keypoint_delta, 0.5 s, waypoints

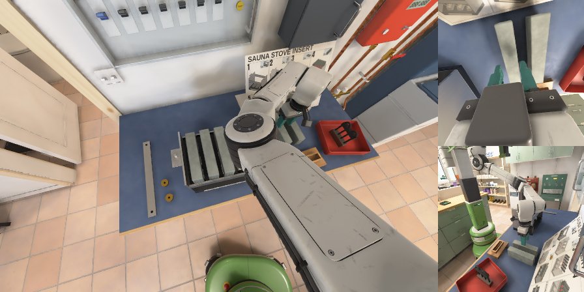R 293 556 361, 0 100 0, 96 0 26, 39. Camera 651, 0 91 41, 100 0 0

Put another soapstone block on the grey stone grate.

R500545500
